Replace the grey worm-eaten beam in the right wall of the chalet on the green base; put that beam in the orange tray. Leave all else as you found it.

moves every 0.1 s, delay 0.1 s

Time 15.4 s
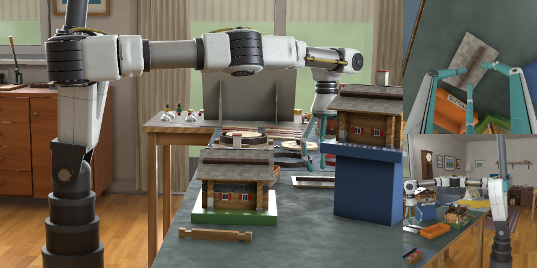C509 R585590684500600498491498400052t500484699i535520700m465520700e522509619

R482445478505500500500
R478449472505500500500
R473453465506500500500
R469458459506500500500e487477433
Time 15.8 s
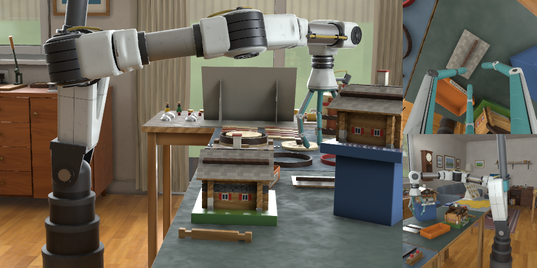C509 R581575678501600503491503400052t500484699i535520700m465520700e522502607

R465463453507500500500e482482426
R461468449508500500500e477486423
R458473446509500500500
R456478443509500500500
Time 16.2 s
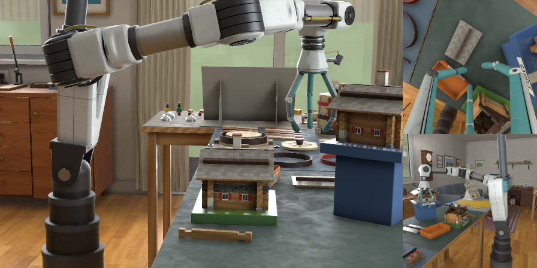C509 R571562664502599510491511401052t500484699i535520700m465520700e517495583

R455483442509500500500
R455486441509500500500
R455489440508500500500
R455491440508500500500
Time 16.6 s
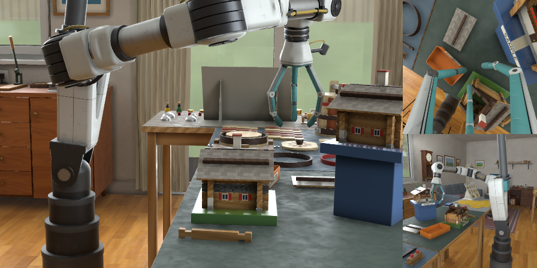C509 R557556645503598521491521403052t500484699i535520700m465520700e505495557

R454492441508500500500
R454494441508499500500e434519439
R454497441508499500500e430519445
R454500442507500500500
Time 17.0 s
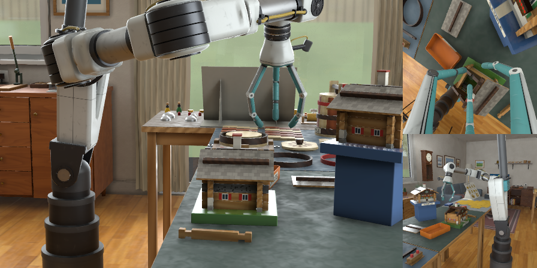C509 R543554626504595530491530405052t500484699i535520700m465520700e487501535

R455504447506500500500
R458509453505500501500
R463516463504500501500
R469523473503500501500
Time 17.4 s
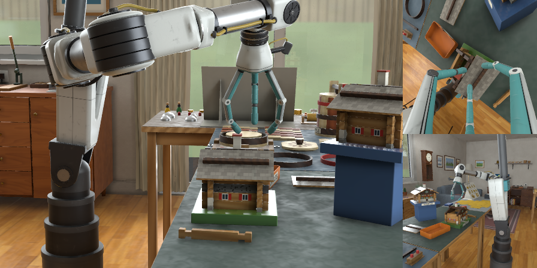C509 R529554608505592538492538408052t500484699i535520700m465520700e464507520

R477529485503500500500
R484531495
R491528502
R495521505
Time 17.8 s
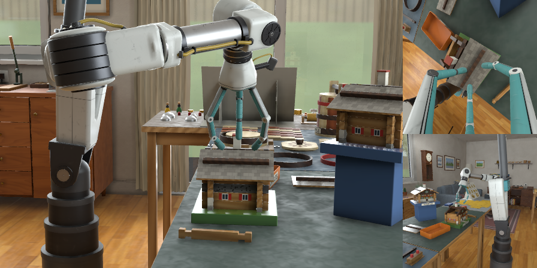C509 R521563601505591541491541409052t500484699i535520700m465520700e451513515

R498512505
hold
hold
hold
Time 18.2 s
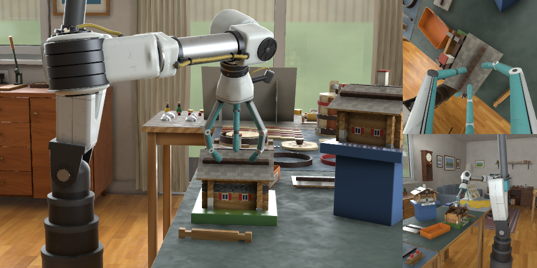C509 R520569602504591541491542409052t500484699i535520700m465520700e450514515

hold
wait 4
R500499503501499500500
R501500504
R501504506
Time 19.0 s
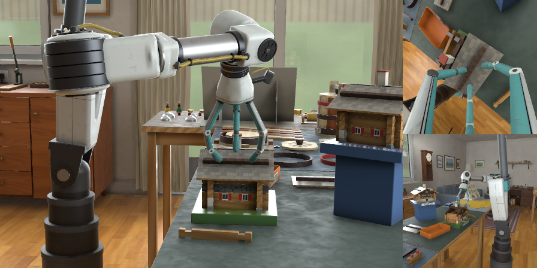C509 R520569602504591542492542410052t500484699i535520700m465520700e450515515

R500508506
R500509506
R499508505
hold
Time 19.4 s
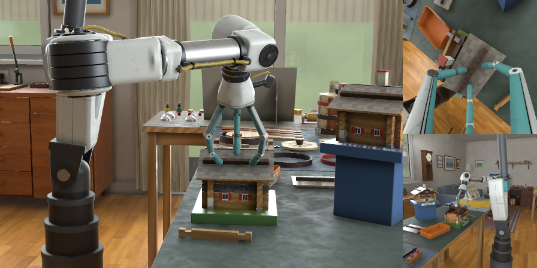C509 R520571604504591542492542410052t500484699i535520700m465520700e451515515

R499502503
hold
hold
hold
Rt500509501i490494500m510494500
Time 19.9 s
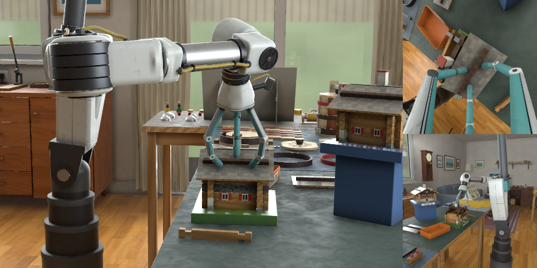C509 R520572604504591542492542410052t500484699i535520700m465520700e451515515

Ri488493500m512493500
Rt500507500
hold
Rt500503499i496497500m504497500
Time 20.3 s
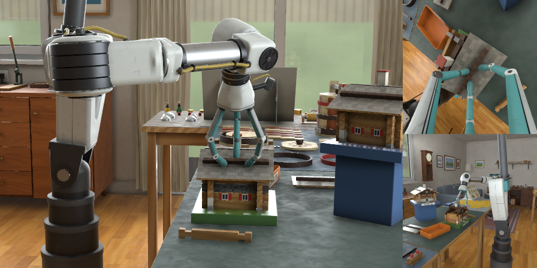C509 R520573604504591542492542410030t500492700i524515700m476515700e451515515

Rt500504498i496495499m505496499
Rt500505498i495494499m506495499
Rt500507498i496494498m505495498
Rt500508498i497494498m504494498
Rt500509498m502495498
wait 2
R499494499
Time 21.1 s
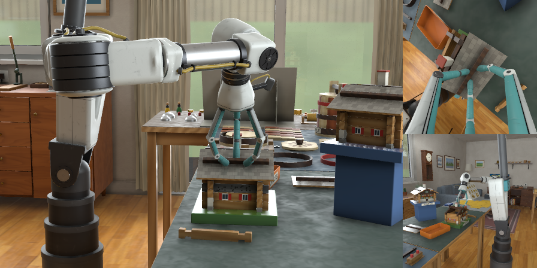C509 R520573604504591542492543410026t500493700i522514699m479514699e451515515

R499490496
R497489486499500500500
R496493475497500500500
R493503461494500501500
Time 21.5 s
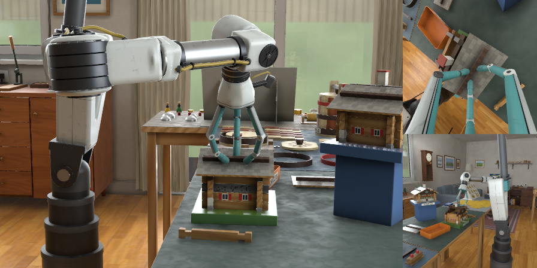C509 R520571603504591542492542410026t500493700i522513699m479514699e450515515

R492514450491500501500
R490522443488500502500
R490526439486500502500
R489527439485500502500
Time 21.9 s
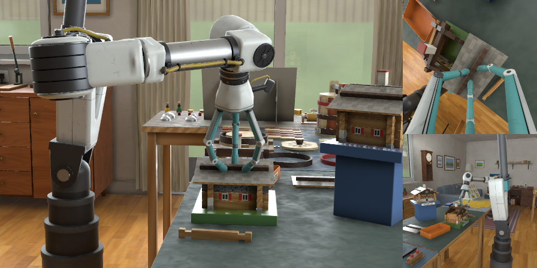C509 R518574587503594535492535407026t500493700i522513699m479514699e443516513

R490527439484500502500
R489527439483500502500
R490527439483500502500
R490527440484500501500
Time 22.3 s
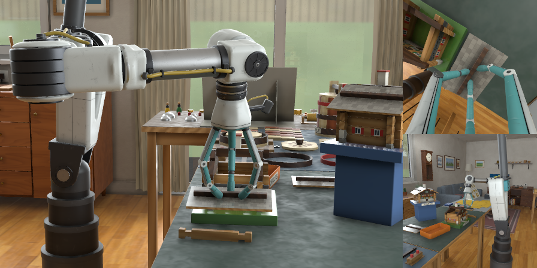C509 R515585564501599516491517402026t500493700i522513699m479514699e434518512

R490527442486500501500
R491525449489500501500
R492522458492500501500
R495518472
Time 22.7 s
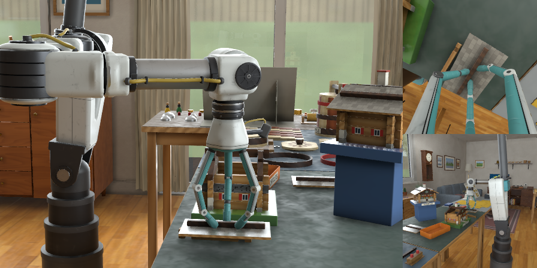C509 R513593546500600503491503400026t500493700i522513699m479514699e429518512

R496514483497500500500
hold
R499503498
R499500500499500500500
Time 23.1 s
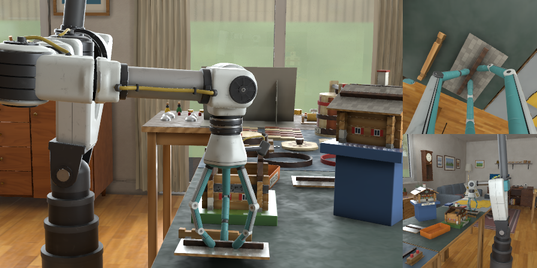C509 R511599538500600499491499400026t500493700i522513699m479514699e427519512

hold
hold
hold
R499501501501501499500
R499505501502501499500
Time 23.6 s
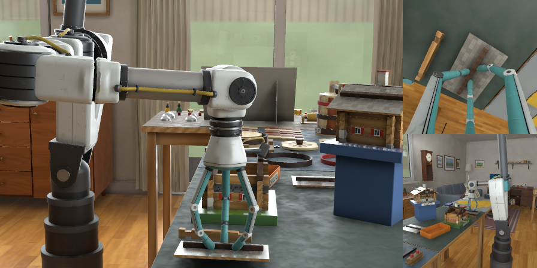C509 R511599538499600499491498400026t500493700i522513699m479514699e427519512

R499506501502501499500
R500505501
hold
R499500501
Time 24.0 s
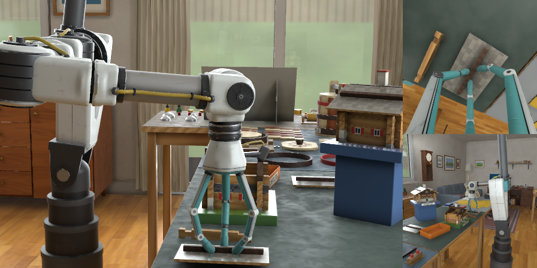C509 R512601538500600500490501400026t500493700i522513699m479514699e426519512

hold
hold
Rt500488499i517510500m483510500
Rt500492497i518510500m482510500
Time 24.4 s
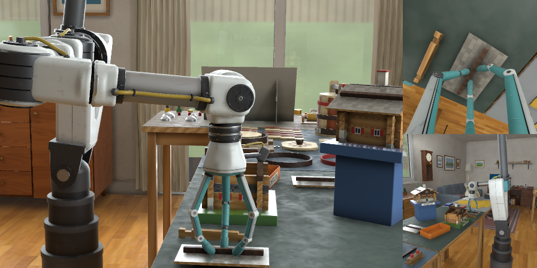C509 R511602538500600501490501401026t500493700i522513699m479514699e426519512

Rt500492496i519511500m481511500
R499499501t500492500
Rt500494502i501501500m499500500
Rt500498502i497498500
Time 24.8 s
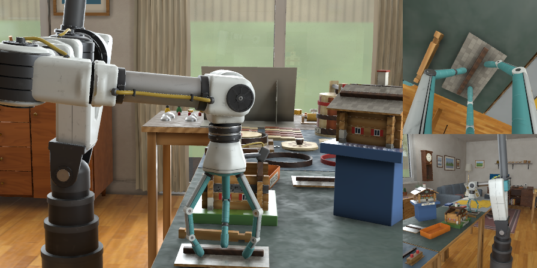C509 R511602538500600501490501400066t500480698i543525699m458525699e426519512

Rt500501501m503497501
Ri498498500
hold
Rm501500500
Ri499500500
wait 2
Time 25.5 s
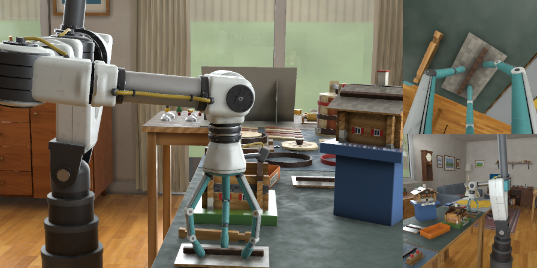C509 R511602538500600501490501401061t500480700i539523699m461523700e426519512

R500490502
R500480504
R501467513
R502458524
R504454538
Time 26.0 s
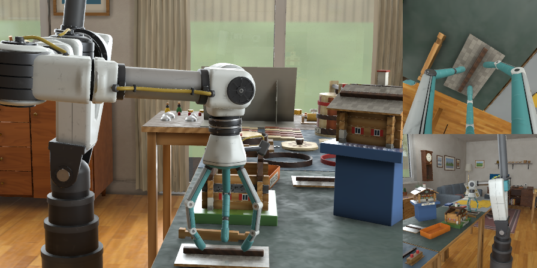C509 R512597539500600501490501401061t500480700i539523699m461523700e426518512

R506454549
R507458557
R508462561
R508465564
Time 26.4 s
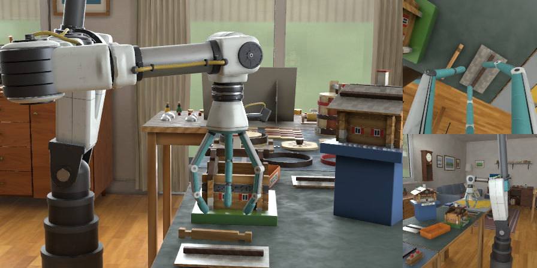C509 R513583552501600500490500400061t500480700i539523699m461523700e434517512

R507466565e547490507
R507466565
R507467565
R507467565
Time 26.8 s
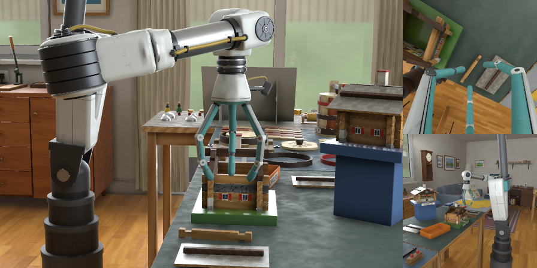C509 R516572573501600500490500400061t500480700i539523699m461523700e450515515

R508467565500500500500
R508467565
R507468565
R507471564e552479534
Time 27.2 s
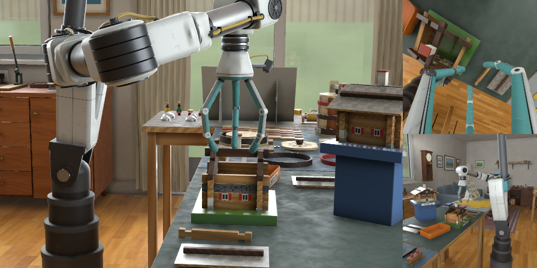C509 R519562593500600500490500401061t500480700i539523699m461523700e470509522

R507476562
R506486555
R504498545
R503507530
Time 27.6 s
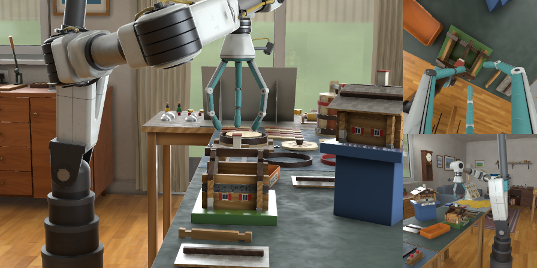C509 R521554615500600500490500401061t500480700i539523699m461523700e490502537

R501511517
hold
hold
R499501501
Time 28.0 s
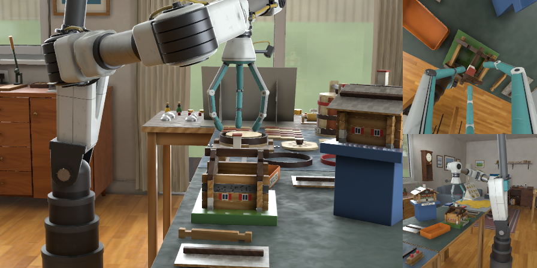C509 R522557620500600500490500401061t500480700i539523699m461523700e493503539

hold
hold
hold
R498500501499499500500
R498502500
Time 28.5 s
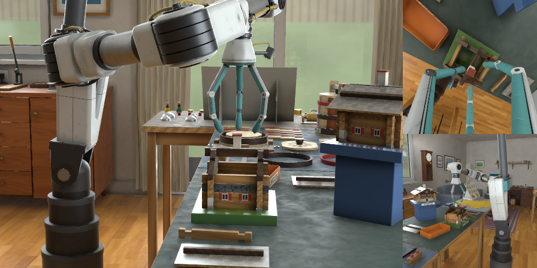C509 R522557620500600500490500400061t500480700i539523699m461523700e493503539

R498509500
R499516500
R499524500
R499528501
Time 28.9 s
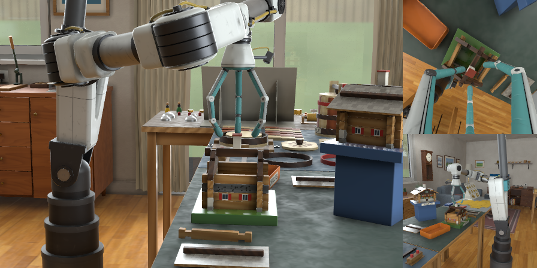C509 R522561620500600499491499400061t500480700i539523699m461523700e493505539

R499528501
R499523501
R499516501
R499510501
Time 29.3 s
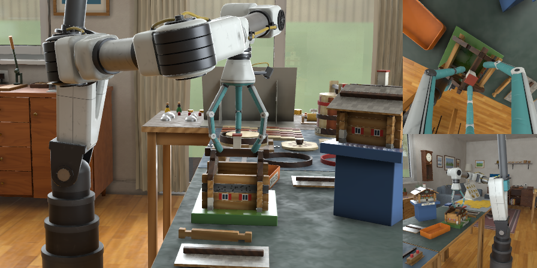C509 R522569620500600499491499400061t500480700i539523699m461523700e492509538

hold
hold
hold
hold
Rt500513500i490494500m510494500
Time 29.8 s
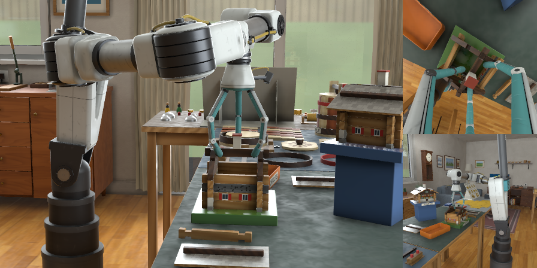C509 R522571620500600499491499400061t500480700i539523699m461523700e492510538

Ri484491500m516491500
Rt500511500
Rm507496500
Ri497498500m503498500
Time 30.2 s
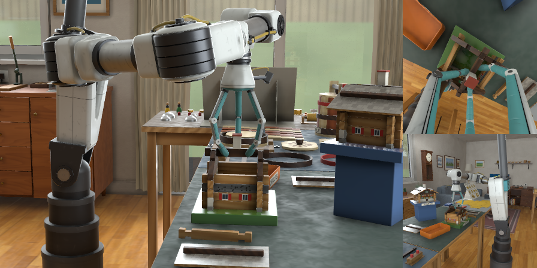C509 R522571620500600499491499400030t500492700i524515699m476515700e492510538

Rt500504499i497497500m503496499
Rt500505498i497495500m503495499
Rt500506498i497494500m504494499
Rt500507497i497494499m504494498
Rt500508497i497494499
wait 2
R499494501
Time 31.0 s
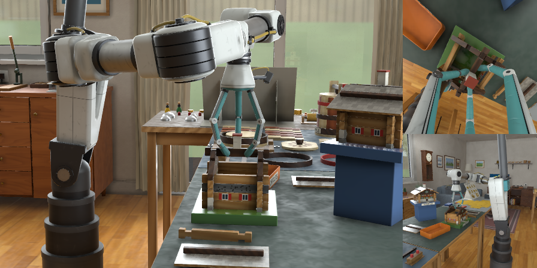C509 R522571620500600499491499400027t500493700i523513700m478513699e492510538

R499489501e497493498
R499484501
R499481499500501500500
R498480491500503500500
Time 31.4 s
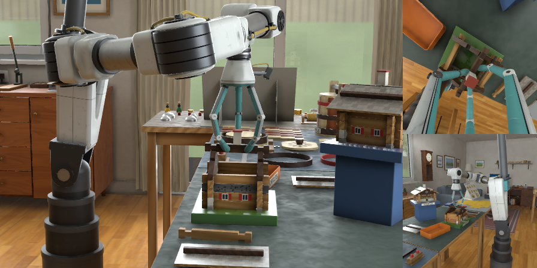C509 R522568620500600499491499400027t500493700i523513700m478513699e492508538

R497481479500507500500
R496491461500512500500
R495502447500518500500
R496512436500523500500
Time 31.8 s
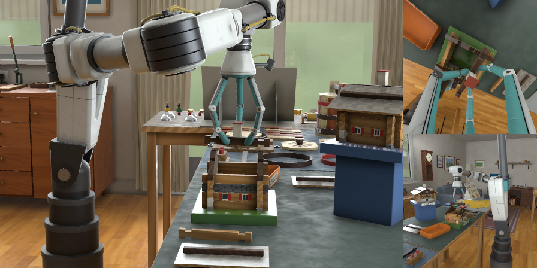C509 R521564612500600500482500402027t500493700i523513700m478513699e487507534

R500516432500527500500
R508518432499530500500
R517519435499532500500e458509479
R528519440499532500500
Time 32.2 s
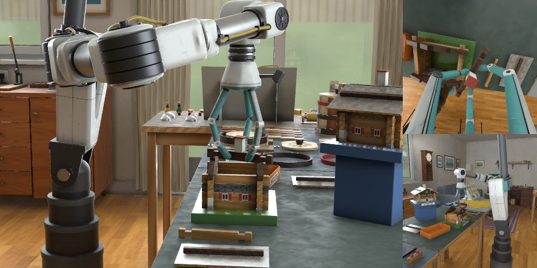C509 R523569590500600500454500411027t500493700i523513700m478513699e471512523

R535519445499531500500
R536523452499529500500
R532530460499527500500
R526541469499525499500
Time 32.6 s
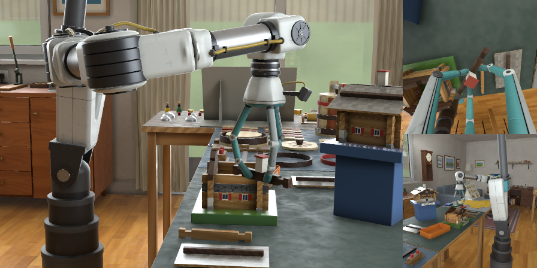C509 R534576573499600500427499432027t500493700i523513700m478513699e464514519

R519549477499522499500
R512551485499518499500
R507547491499514499500
R503536497
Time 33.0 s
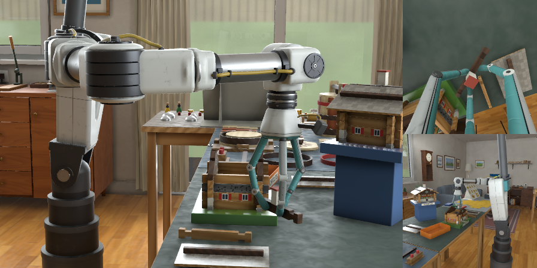C509 R540592565499600500412499452027t500493700i523513700m478513699e464518519

R501525499500505499500
R500513501
hold
hold
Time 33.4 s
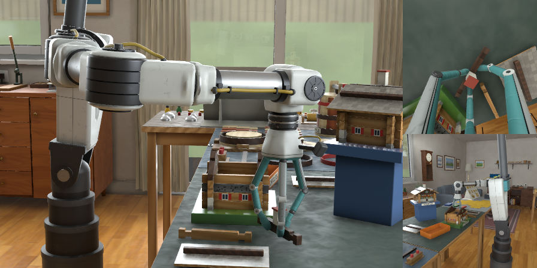C509 R541601564499600500410499457027t500493700i523513700m478513699e464521520

hold
hold
R499504501499501499500
R499508502498501499500
R499510502e500501500
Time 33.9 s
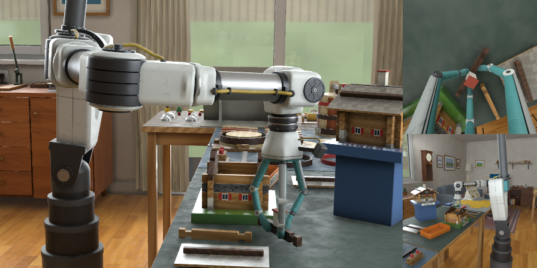C509 R541601564500600499409500458027t500493700i523513700m478513699e464521519

R499507502e502499501
R499504501
hold
hold
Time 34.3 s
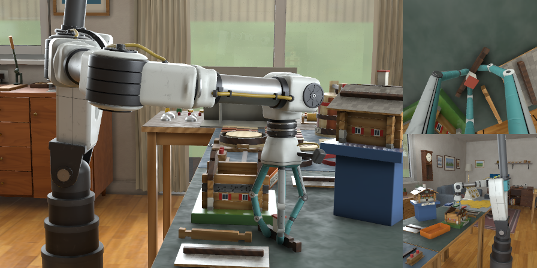C509 R541604564500600498409500458027t500493700i523513700m478513699e465521520

hold
hold
Rt500488499i517510500m483510500
Rt500492497i518511500m482510500
Rt500492496i519511500m481511500
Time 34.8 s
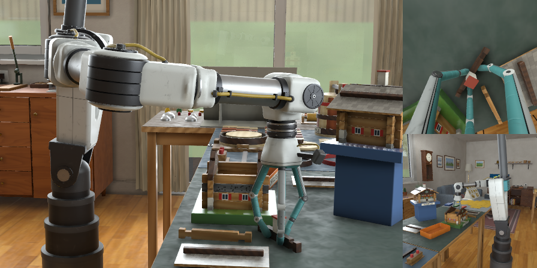C509 R541604564500600498409500458032t500491699i525515700m475514699e465521520

Rt500492500i509505499
Rt500495502i500500499m499500500
Rt500498503i496498499m503498500
hold
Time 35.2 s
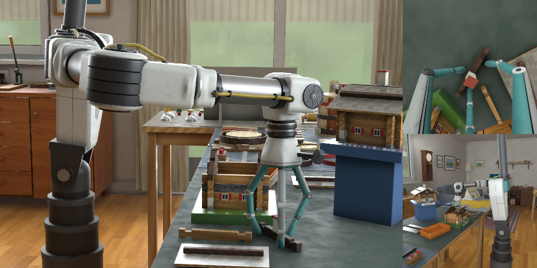C509 R541604564500600498409500458066t500479698i542524699m458524699e465521520

Rt500501501m503499500
Ri499499500
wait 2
R499490501
R499481501
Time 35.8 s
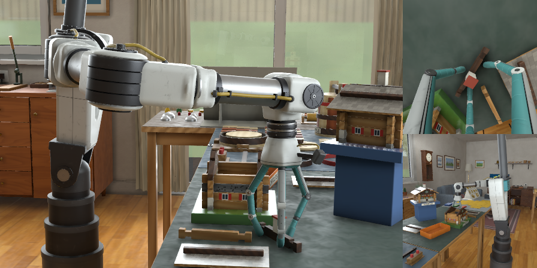C509 R541604564500600498409500458060t500480700i539523699m461523699e465521520

R499470501
R498464502
R496459506500501500500
R492456514500503500500
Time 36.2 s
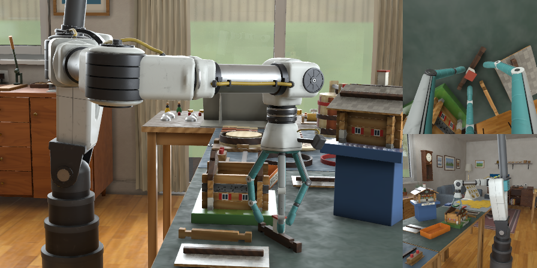C509 R541594564501600498409500458060t500480700i539522699m461523699e464519519

R484456528500507500500
R477458542500510500500
R471462552500513500500
R468466558500516500500e513487506
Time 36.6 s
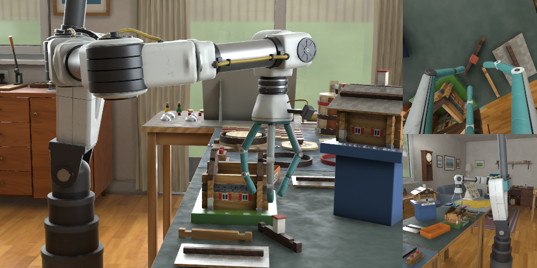C509 R536582573501600498406500465060t500480700i539522699m461523699e465516520

R467468559500518500500
R466469560501519500500
R466470560501519500500
R466471561501518501500
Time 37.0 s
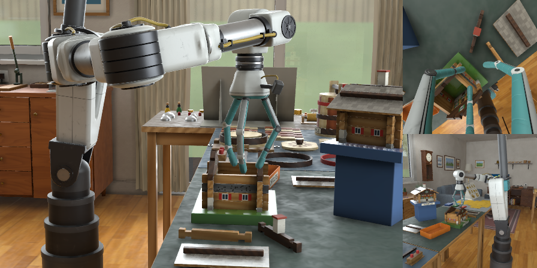C509 R525572592501600498401501484060t500480700i539522699m461523699e471512523

R466473561501517501500
R466478559501515501500e532485522
R470488552501512500500e528487521
R475499543501509500500e523493518
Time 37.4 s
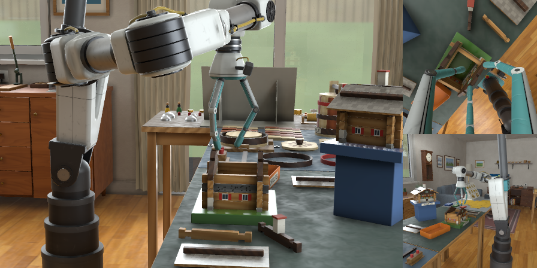C509 R514564611501600499400501502060t500480700i539522699m461523699e482507530

R483508529e514499511
R490511516501503501500
R495509507
hold
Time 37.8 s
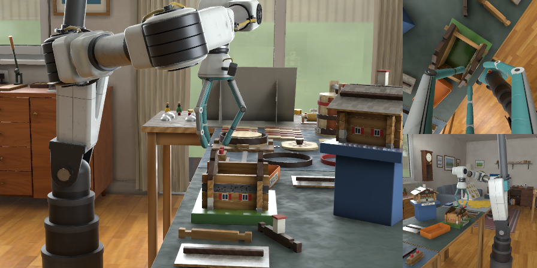C509 R509566620501600499400501509060t500480700i539522699m461523699e488505535

hold
hold
hold
R498508501
R498517501
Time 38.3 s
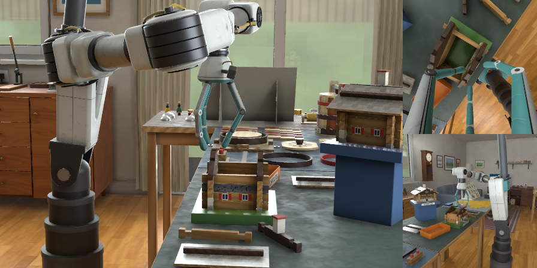C509 R509567620500600500400500509060t500480700i539522699m461523699e489506535

R497523501
R498522502
R499517502
R499512501
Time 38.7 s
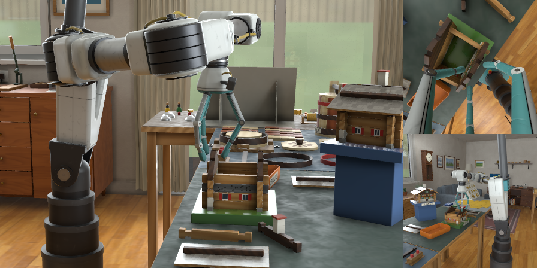C509 R508574620500600500400500509060t500480700i539522699m461523699e489509535

R499506501
hold
hold
hold
Rt500514500i484491500m516491500
